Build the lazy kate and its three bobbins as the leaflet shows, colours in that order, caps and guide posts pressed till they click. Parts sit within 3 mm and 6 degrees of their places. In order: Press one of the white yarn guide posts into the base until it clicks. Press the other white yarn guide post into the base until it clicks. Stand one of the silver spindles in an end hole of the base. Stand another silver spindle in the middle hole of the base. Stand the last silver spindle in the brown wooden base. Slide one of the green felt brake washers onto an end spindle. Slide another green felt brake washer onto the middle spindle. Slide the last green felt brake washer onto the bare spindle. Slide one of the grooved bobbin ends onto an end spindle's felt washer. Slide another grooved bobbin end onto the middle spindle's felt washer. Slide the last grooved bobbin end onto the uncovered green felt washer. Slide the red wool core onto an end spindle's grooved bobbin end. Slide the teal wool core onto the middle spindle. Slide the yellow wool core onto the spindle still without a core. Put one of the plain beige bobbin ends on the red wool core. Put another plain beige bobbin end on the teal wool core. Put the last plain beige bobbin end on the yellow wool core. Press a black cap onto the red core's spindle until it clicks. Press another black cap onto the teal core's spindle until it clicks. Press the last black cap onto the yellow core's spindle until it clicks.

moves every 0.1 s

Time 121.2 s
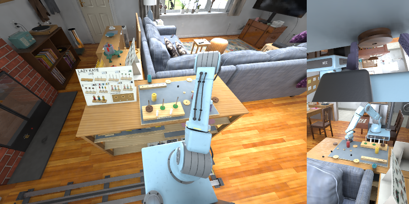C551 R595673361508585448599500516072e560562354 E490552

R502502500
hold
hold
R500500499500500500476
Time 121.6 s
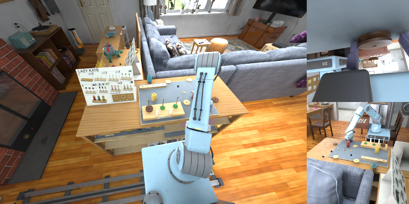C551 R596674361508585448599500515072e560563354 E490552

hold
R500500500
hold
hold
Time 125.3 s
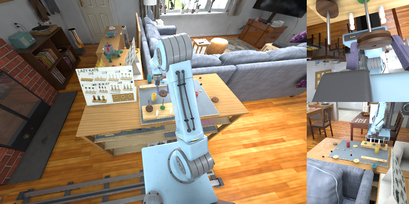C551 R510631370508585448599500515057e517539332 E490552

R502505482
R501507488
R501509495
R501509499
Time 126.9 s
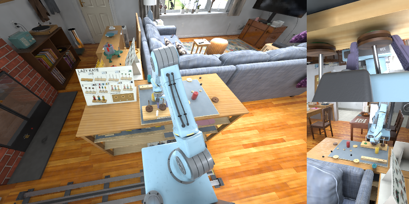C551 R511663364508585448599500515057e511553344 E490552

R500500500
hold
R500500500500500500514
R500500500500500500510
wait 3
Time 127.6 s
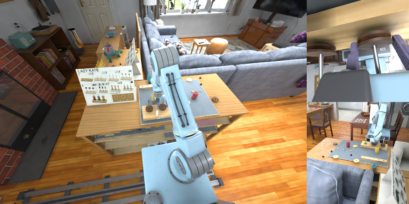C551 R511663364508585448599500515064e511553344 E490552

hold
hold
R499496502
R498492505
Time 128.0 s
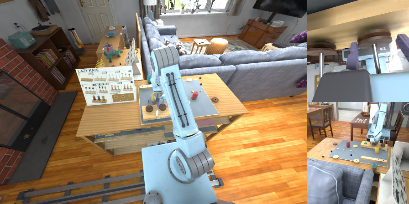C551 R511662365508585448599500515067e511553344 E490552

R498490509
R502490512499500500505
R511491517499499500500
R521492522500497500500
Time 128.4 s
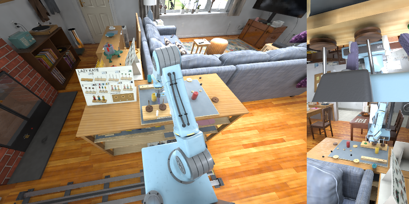C551 R514658371509584447599500517072e513553344 E490552

R533492524500494500500
R543492523500490500500
R549492521500488500500
R551492519500487500500e518502506
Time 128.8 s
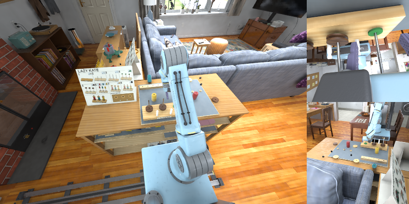C551 R533654381517584449595500531072e521554348 E490552

R552493516500487500500
R551494514501487500500
R553494513501486500500
R553495511500486500500
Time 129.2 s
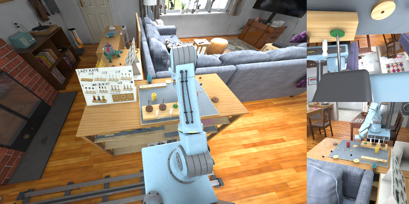C551 R555651387526585454587500550072e530554350 E490552

R553497510500487500500
R554498510500487500500
R553498509500487499500
R553499507501487499500
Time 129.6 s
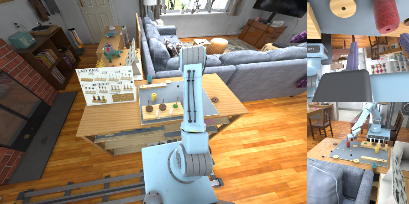C551 R579650392535585460575500566072e540556351 E490552

R554500506501486500500
R555502505500486500500
R553504504500487500500
R553506503501487500500
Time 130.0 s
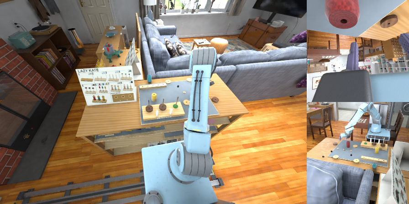C551 R602651394542585468560500580072e552557352 E490552

R553509501501487500500
R553512500500487500500
R550516498500487500500
R548520494501487500500
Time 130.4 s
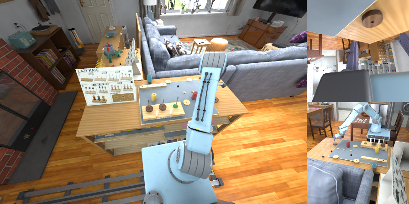C551 R625657393547585477543501590072e565562352 E490552

R539524491501491500500
R529525490501495500500
R518520493500497500500
R509513494
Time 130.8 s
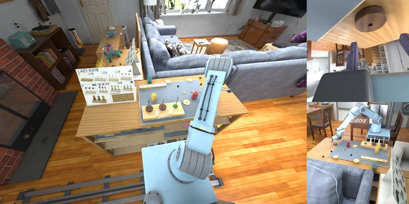C551 R636666390549585480536501593072e573567353 E490552

R503506497
hold
hold
hold
R499505501501500499500
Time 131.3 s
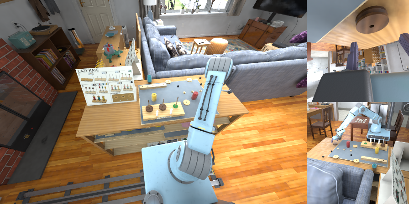C551 R637667389549585481536500593072e574568353 E490552

R498511501
R498516501
R500517500
R500515500
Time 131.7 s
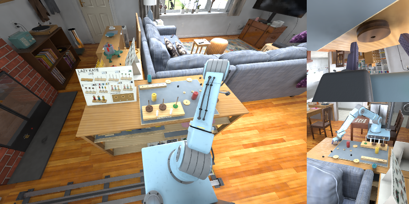C551 R636673389550585481536499593072e574572355 E490552

R500512500
R500506501
R501502501
hold
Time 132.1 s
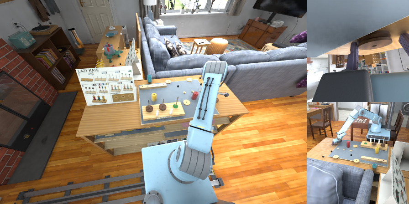C551 R636677390550585481536499593072e574574356 E490552

hold
R500500500500500500476
hold
hold
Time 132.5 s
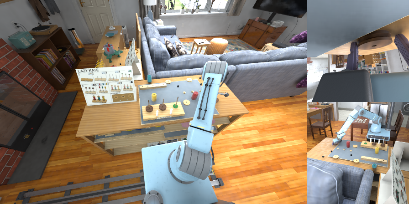C551 R636677390550585481536499593058e574574356 E490552

hold
hold
hold
R500499500
R500495500
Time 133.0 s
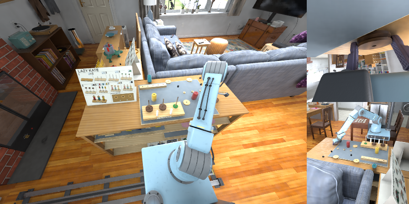C551 R636676390550585481536499593057e574574356 E490552

R498489500
R491481499500501500500
R482475498500504500500
R470472497500508500500
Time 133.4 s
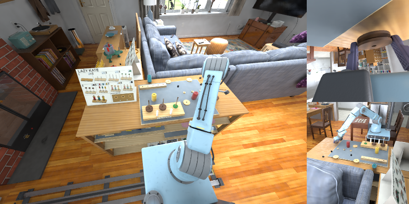C551 R631667389549585480540499592057e571568354 E490552

R461472496500512500500
R455473495499515500500
R452474494499517500500
R451476494499517500500
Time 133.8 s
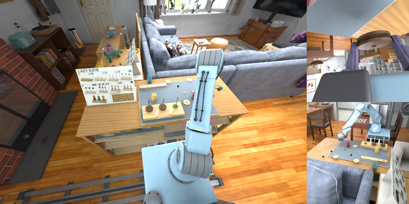C551 R612656387543585469559499580057e559559351 E490552

R451477495500517500500
R451479495500517500500
R451479494499517501500
R450480495499517501500
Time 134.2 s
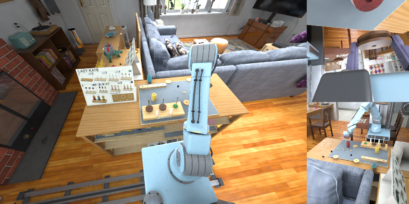C551 R590646384534585459578499563057e548552348 E490552

R449481495500517500500
R449482495500516500500
R449482494499517501500
R449482495499517501500
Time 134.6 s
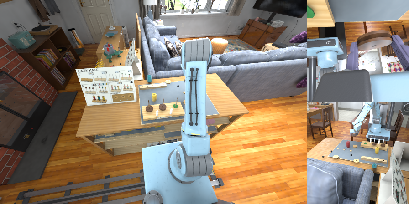C551 R568638382523585452591499542057e539547344 E490552

R448484495500517500500
R448485495500516500500
R448487495499515500500e479494492
R453490496499512500500e480496493
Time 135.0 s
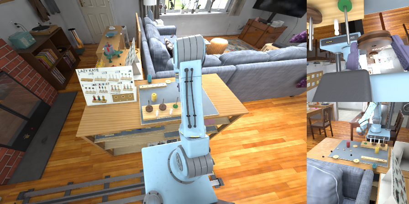C551 R546632379512585448598499521057e531543340 E490552

R460494497500508500500
R472497498500504501500
R483499499500502501500
R492500500
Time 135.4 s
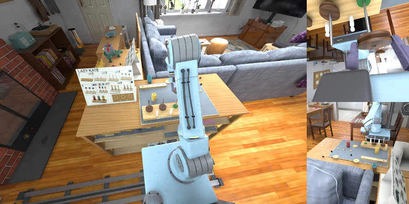C551 R536631378508585447599499515057e526542338 E490552

hold
hold
hold
R501501495
R502501489
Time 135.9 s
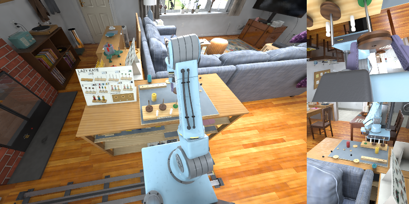C551 R536631378508585447599500515057e526542337 E490552

R503501482
R504503479
R503506482
R502507489
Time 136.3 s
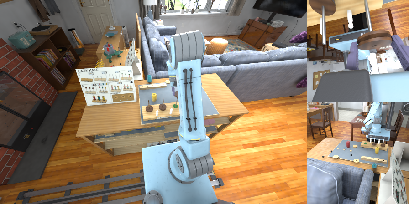C551 R537633370508585448599500515057e526538334 E490552

R501509495
R500509499
R500513500499499500500
R500518500
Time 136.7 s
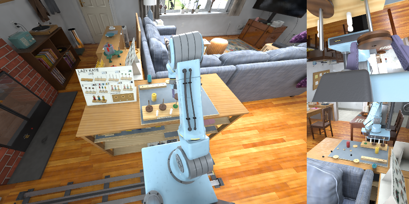C551 R537637369508584447599500515057e526540335 E490552

R500527500
R500534500
R500537500
R500536500
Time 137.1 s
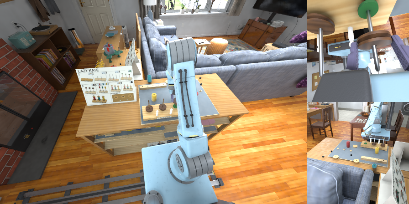C551 R537651368509584446599500516057e525547342 E490552

R500531500
R500525500
R500517500
R500510500
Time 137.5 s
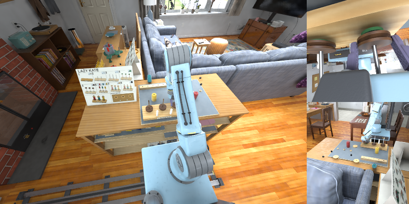C551 R537662368508584447599500516057e524553348 E490552

hold
hold
R500501500501500500514
R500501500501500500511
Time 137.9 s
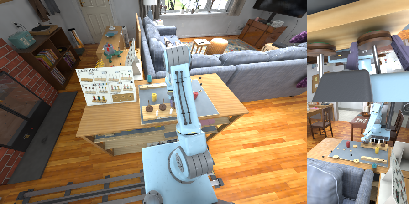C551 R537663368509584447599499515058e524554348 E490552

R500501500500500500500
hold
R500499501
R499496503
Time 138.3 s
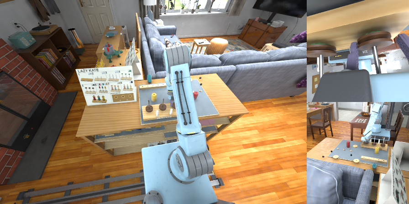C551 R537663369509584447599499516068e524554348 E490552

R498492505
R501487509
R508484513502500500491
R520485517506500501500
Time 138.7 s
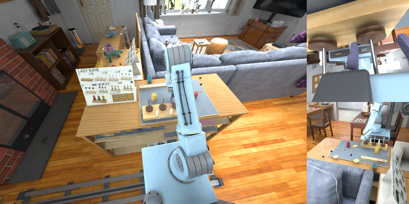C551 R538658372509585448599499515068e525552347 E490552

R531488520511500502500
R540489523515500502500e522488493
R542490524516500503500e524489493
R544491524517500503500
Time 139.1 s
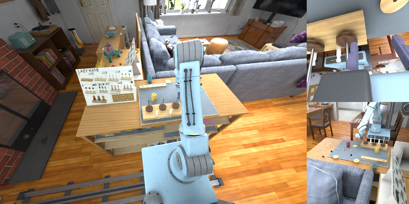C551 R554653382506594466599500515059e534547344 E490552

R545493524517500502500
R545494524517500502500
R543495523516500502500
R539497520513500502500
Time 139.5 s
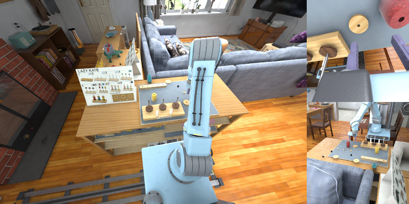C551 R573650392502599490599499515059e548545342 E490552

R532499517510500502500
R522501512506501501500
R514502507503501500500
R506501503501500500500
